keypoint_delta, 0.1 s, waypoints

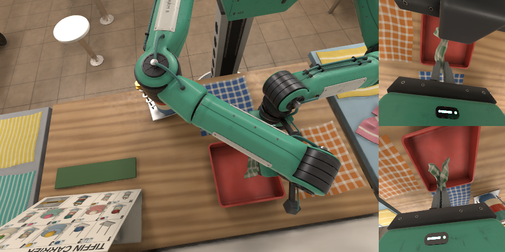R 200 556 89, -6 97 24, -99 -4 -10, 2. L 192 556 165, -1 97 -24, -99 -3 -10, 10. Base. Camera 763, -6 93 36, 100 6 0

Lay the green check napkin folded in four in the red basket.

R457502481483500497492499498 L458502481490498498481500497 B500501500
